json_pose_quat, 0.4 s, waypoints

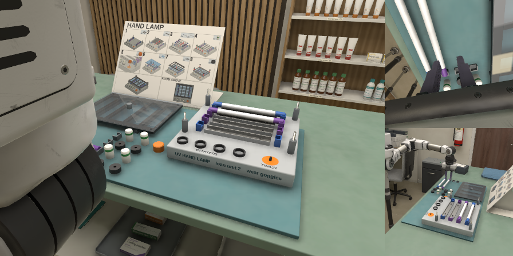R 609 308 94, 0 0 -100, 100 -1 0, 30. Base. Camera 145 -184 394, 82 32 -48, 36 -93 1
{"arm": {"position": [0.609, 0.308, 0.094], "rotation": [0.001, 0.710, 0.704, 0.000], "gripper": 0.030}, "base": [0.000, 0.000, 0.000]}

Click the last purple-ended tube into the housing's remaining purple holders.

{"arm": {"position": [0.584, 0.346, 0.065], "rotation": [-0.001, 0.710, 0.704, 0.000]}}
